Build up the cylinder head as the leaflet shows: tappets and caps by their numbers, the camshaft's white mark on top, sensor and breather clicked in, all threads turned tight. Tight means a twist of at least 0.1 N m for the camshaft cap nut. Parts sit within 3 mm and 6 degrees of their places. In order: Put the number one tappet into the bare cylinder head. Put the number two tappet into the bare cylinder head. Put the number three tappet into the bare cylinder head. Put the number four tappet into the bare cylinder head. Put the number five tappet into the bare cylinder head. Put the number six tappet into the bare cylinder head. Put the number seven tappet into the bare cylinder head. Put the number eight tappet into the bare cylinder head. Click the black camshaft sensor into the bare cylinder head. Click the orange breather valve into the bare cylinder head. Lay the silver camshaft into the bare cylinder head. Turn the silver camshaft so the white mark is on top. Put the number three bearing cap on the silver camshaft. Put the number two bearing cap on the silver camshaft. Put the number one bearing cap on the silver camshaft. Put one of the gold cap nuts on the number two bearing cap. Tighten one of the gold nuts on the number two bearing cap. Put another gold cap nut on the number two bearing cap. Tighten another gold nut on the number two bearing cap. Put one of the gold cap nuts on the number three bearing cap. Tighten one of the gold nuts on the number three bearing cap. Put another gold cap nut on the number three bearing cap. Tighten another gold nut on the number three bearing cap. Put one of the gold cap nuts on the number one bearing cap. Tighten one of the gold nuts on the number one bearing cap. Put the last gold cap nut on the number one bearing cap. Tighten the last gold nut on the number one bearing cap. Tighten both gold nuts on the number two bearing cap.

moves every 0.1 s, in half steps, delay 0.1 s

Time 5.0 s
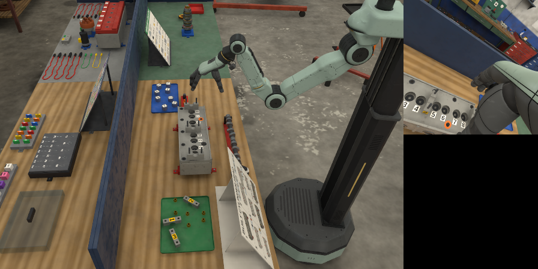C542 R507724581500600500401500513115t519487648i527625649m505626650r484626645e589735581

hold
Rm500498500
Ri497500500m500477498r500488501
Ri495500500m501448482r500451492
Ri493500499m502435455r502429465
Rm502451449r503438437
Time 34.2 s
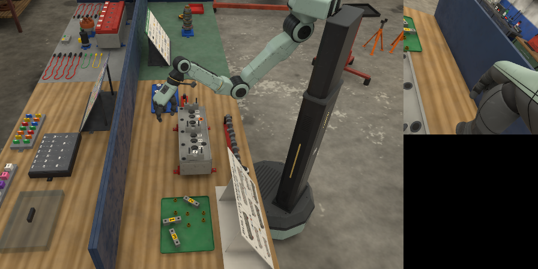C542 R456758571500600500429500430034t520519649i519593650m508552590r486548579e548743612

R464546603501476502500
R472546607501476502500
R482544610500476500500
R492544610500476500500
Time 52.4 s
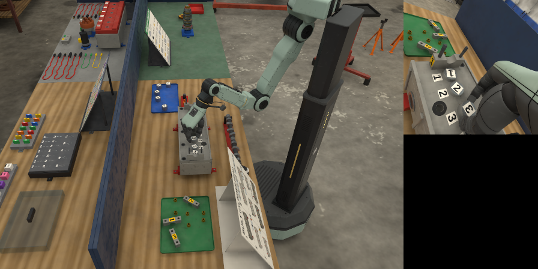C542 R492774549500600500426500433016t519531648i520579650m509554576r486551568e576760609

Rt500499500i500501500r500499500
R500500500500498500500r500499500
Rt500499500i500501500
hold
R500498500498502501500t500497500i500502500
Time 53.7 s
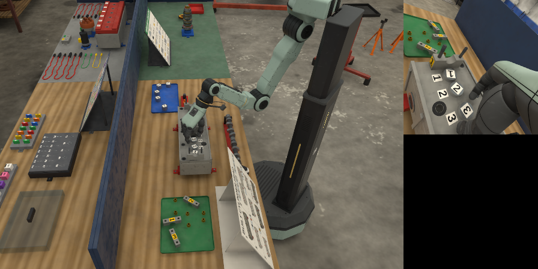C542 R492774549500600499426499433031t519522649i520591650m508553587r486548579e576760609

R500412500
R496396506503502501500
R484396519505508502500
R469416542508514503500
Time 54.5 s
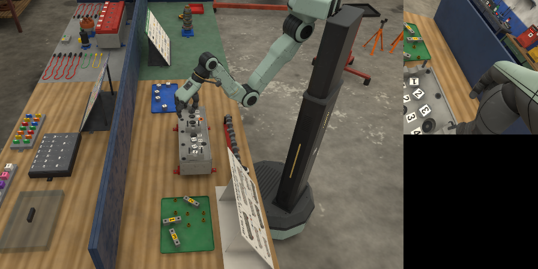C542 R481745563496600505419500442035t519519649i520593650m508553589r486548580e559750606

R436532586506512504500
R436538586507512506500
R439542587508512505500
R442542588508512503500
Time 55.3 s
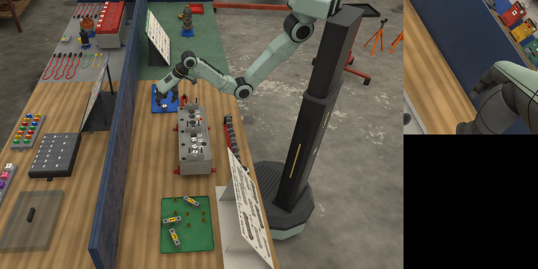C542 R454760603493598516410500457035t519519649i520593650m508553589r486548580e555750622

R457540595506512504500
R462542598506510504500
R466542601508510503500
R470542601508512503500
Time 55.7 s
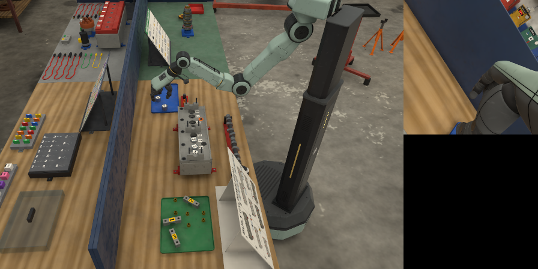C542 R444769624492597522406501465035t519519649i520593650m508553589r486548580e553749629

R473540602508512505500
R477542603508510505500
R479542602508510503500
R480542604508512503500
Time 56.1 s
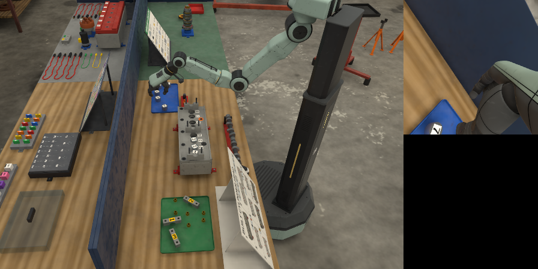C542 R438778647493596528404500473035t519519649i520593650m508553589r486548580e552748637

R480540604508512503500
R479540602507510502500
R480540600507510502500
R483534590508510503500
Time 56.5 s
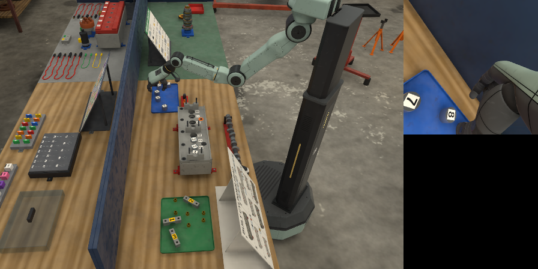C542 R433787671495594533402501481035t519519649i520593650m508553589r486548580e549744645

R487526567506506504500
R491516540503504503500
R497506514
hold
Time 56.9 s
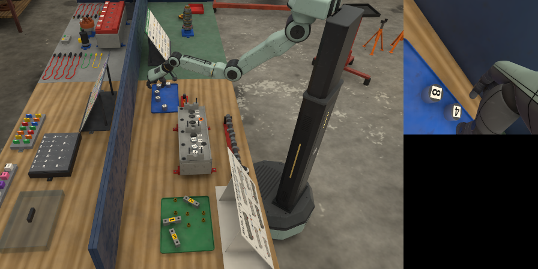C542 R430793686495593536401500487035t519519649i520593650m508553589r486548580e545740650

hold
hold
R500520500t500502500i500498500
R499538498t500506500i500495500
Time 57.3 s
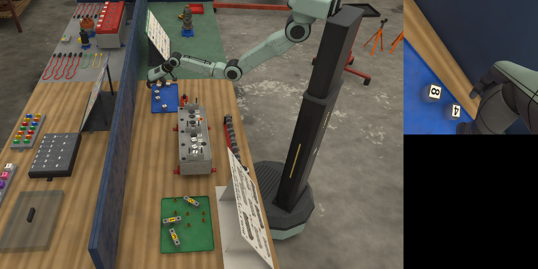C542 R430793686495593537401500487035t519519649i520593650m508553589r486548580e545740650

R499542498i500494500
R500534500i500494500
R502520499500498500500t500504500i500494500
Ri500494500
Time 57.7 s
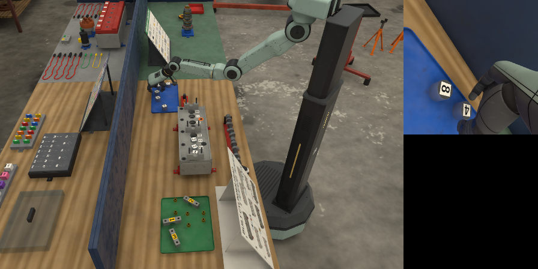C542 R430802686495593537401500487027t519524649i520588650m508553589r486548580e545740650

R500500500t500504500i500494500
R500500500500502500500t500504500i500494500
Rt500504500i500494500
R500500500t500504500i501493500
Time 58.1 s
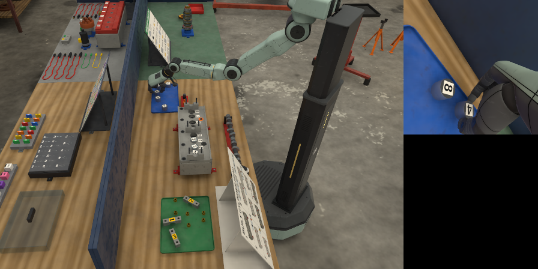C542 R430802686495593537401500487020t519528649i520582650m508553589r486548580e545740650

Ri501495499
Rt501512497i502487496m500500497r500501497
R500498500t502521494i503480493m500500496r500500496
R500484500t502524493i503478492
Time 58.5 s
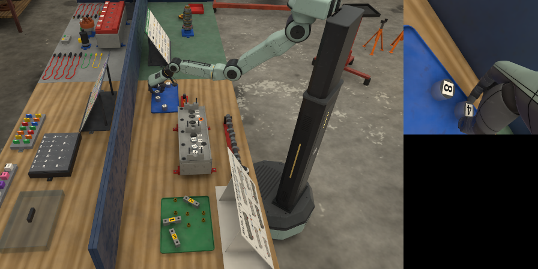C542 R430802686495593537401500487017t519529649i521578650m508553589r486548579e545740650

R500468500t502525493i503478493m500500496r500500497
R500458500m500500496r500500497
R502452499r500500497
R501436491t503524494i504477493m500500496r500501497
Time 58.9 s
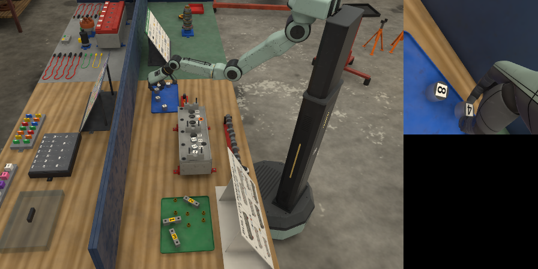C542 R430797686495593537401500487016t519530648i520578650m508553584r486549574e545740650

R503422480m500500496r500501497
R508414452
R515416426m500500497r500501497
R520428405m500501497r500501497
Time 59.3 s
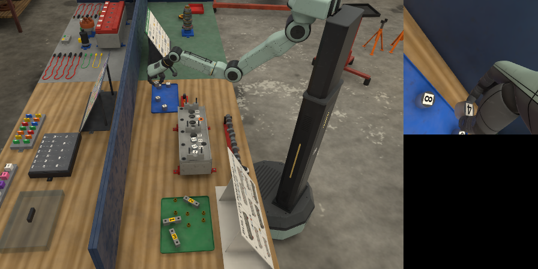C542 R431781681495593537401500487016t519531649i521578650m508553579r486549571e546741648

R520442394
R521456387r500502498
R522464385
R524472382
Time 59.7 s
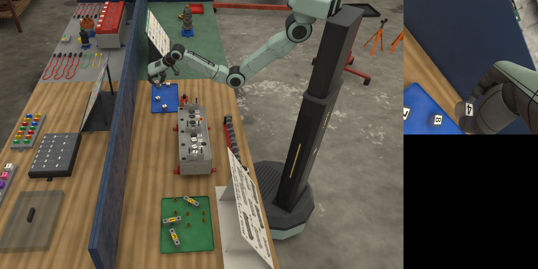C542 R436767659494593537401499487016t519531649i521578650m508554576r486551568e548745638

R527472381
R533474383
R538474385
R543474387
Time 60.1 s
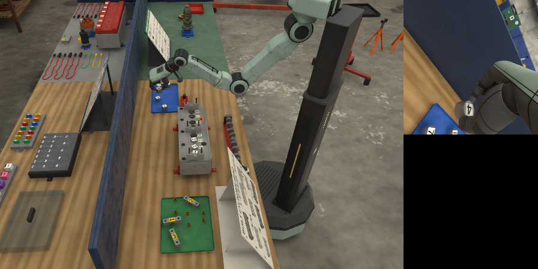C542 R442761633495593537401499487016t519531649i521578650m508554576r486552567e550747626

R546474390
R551474393
R556474393
R561474396
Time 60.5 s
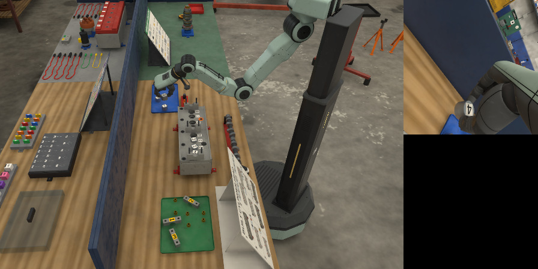C542 R453756609495593537401499487016t519531649i521578650m508554576r486552567e554749615

R567472400
R572474402
R573476404
R575478405
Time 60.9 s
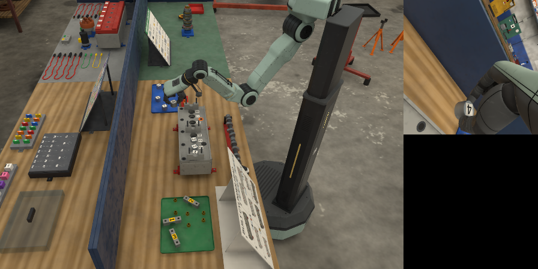C542 R467750588494593537401499487016t519531649i521578650m508554576r486552567e560750604

R575484405
R575496405
R570516409
R549556438
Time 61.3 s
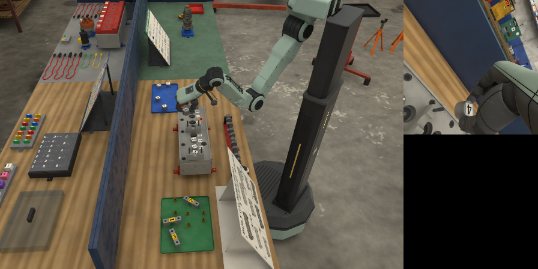C542 R484747567495593537401499487016t519531649i521578650m508554576r486552567e567750593

R524590472t504523493
R506586493
R500562500
R500532500
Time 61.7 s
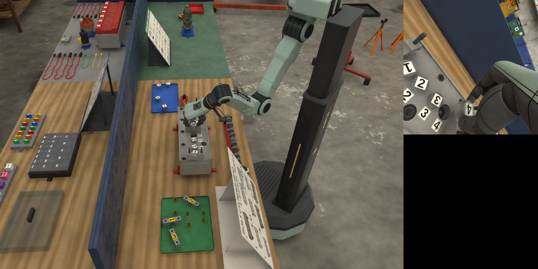C542 R491762558495593538401500487016t520531649i521578650m508554576r486552567e575755594

hold
hold
hold
hold
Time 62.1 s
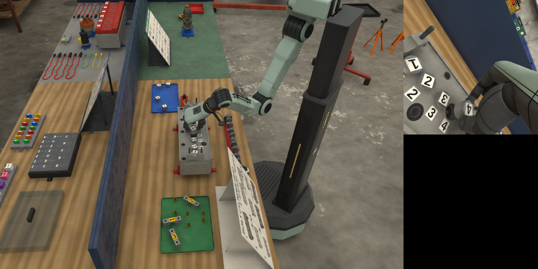C542 R491766558495593537401500487016t521531649i521578650m508554576r486552567e577756595

hold
R502514499502500499500
R502528499
R502530499503500501500
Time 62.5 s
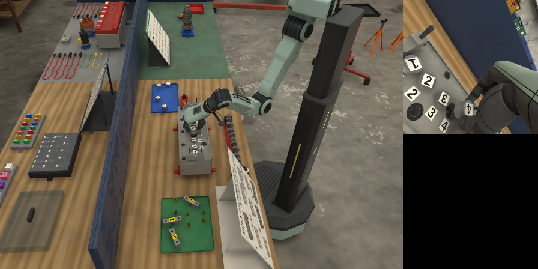C542 R491768558495593537401500487016t521531649i521578650m508554576r486552567e577756596

R502524499
R503520501
R501516502
R500508500
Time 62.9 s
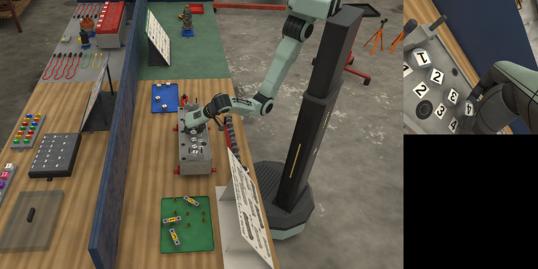C542 R491773558495592539401500487016t521531649i521578650m508554576r486552567e579757597

R500502500
hold
hold
Rt500512498i501488497
Rt500499500i500499500
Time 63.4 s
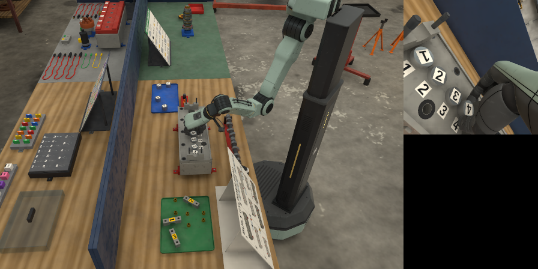C542 R491774558495592538401500487016t521531649i521578650m508554576r486552567e580758597

Ri500501500
R500500500500498500500
Rt500500499i500501500
Ri500501500
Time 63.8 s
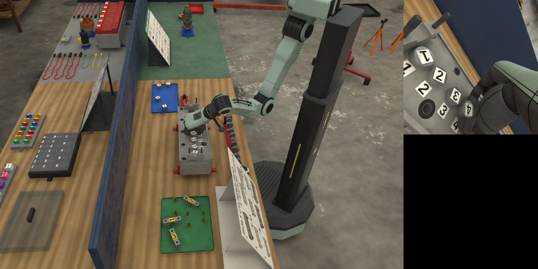C542 R491774558495592538401500486019t521529649i521580651m508554576r486552567e580758597

R500500500500502500500t500496500i500505500m500500501r500500501
Rt499492500i499511499m500499506r500498505
Rt499491501i499514499m500500507r500499506
Rt499495500i499508499m500500507r500499506
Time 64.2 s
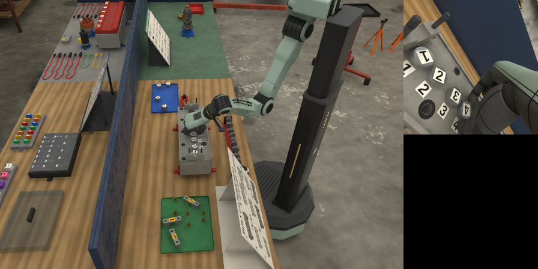C542 R491775558495592539401500487027t520524648i520587650m508553579r486551570e580758597

R500496500t499500500i499500500m500500507r500500506
R501478502t500499500i500500501m500499506r500496507
R499452503i500501500m500499505r500497507
R498420501t500498500m500500502r500499504
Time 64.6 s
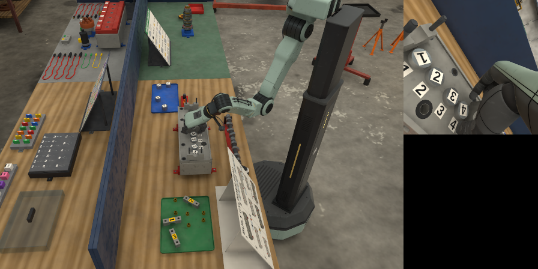C542 R491771558495592539401500487033t520521649i519592650m508553588r486548578e579757597

R497396503m500500501r500501501
R486392520497508499500
R471404543493516498500r500500499
R452440572490518497500
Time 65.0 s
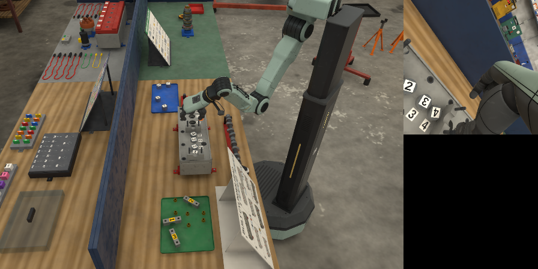C542 R489750561496593537400499491035t519519649i520593650m508552589r486548580e571751591

R439478594489518500500
R434506602491516499500
R436522601492516501500
R436532597492514501500
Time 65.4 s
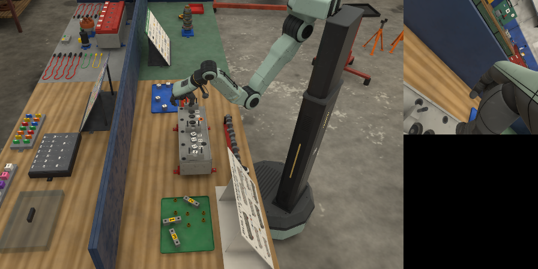C542 R476746581502595530400501504035t520519649i520593650m508552589r486548580e561748597

R437536594494512502500
R439538598494512502500
R441540599493512503500
R446542600493512503500
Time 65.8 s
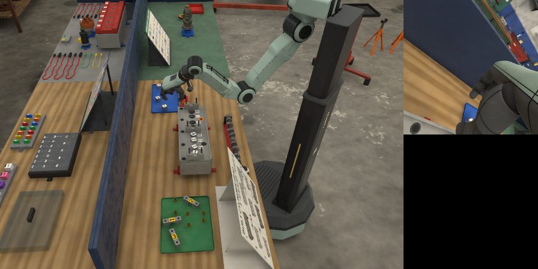C542 R462754602504597524401501514035t520519649i520594650m508552589r486548580e556748609

R448542601493514505500
R451540602493514505500
R456540604493512505500
R459542607495512504500
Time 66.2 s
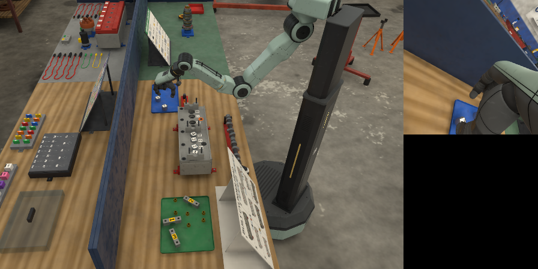C542 R451763624505598518403501524035t520519649i520594650m508552589r486548580e553748620

R464542608495512504500
R468540608493512505500
R471540609493512505500
R474540611493512505500
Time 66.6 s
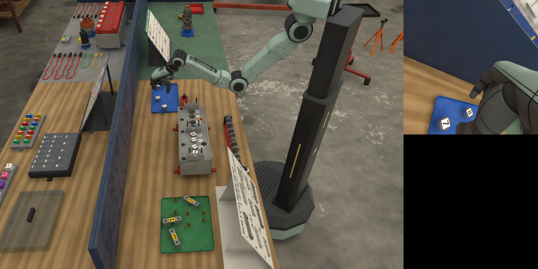C542 R443772648505599512406501533035t520519649i520594650m508552589r486548580e550747632

R478540611495512504500
R482540611495512504500
R482540611496514506500
R482540611494514507500
